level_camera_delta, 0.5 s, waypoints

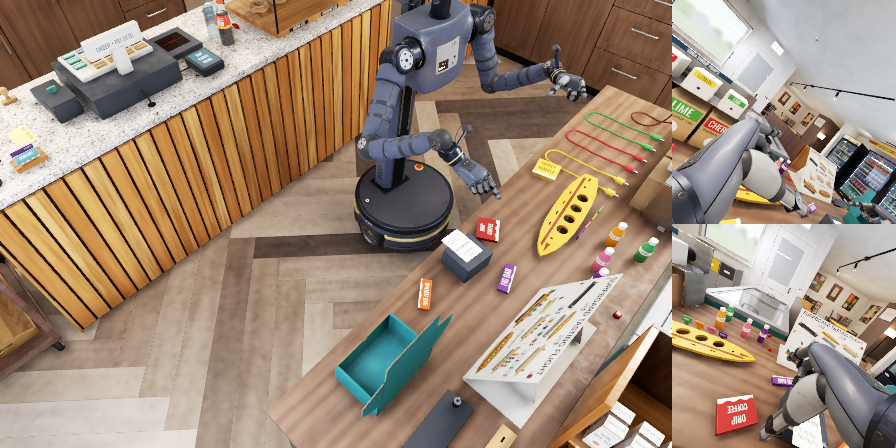R 455 1146 1042, 38 92 -13, 59 -35 -73, 72, tips 15 -12 123, 15 106 124, 6 44 75, -10 41 66, -21 39 60. L 813 1061 1427, -52 4 -85, -81 30 51, 72, tips 15 12 123, 15 -105 124, 6 -44 75, -10 -40 66, -21 -39 60. Base. Camera 1349, -1 78 62, 100 2 0

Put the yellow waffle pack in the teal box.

R541516509479461546499t500500500i500500500m500499500r500500500l501500500 L500500500500500500499t500500500i500500500m500501500r500500500l500500500
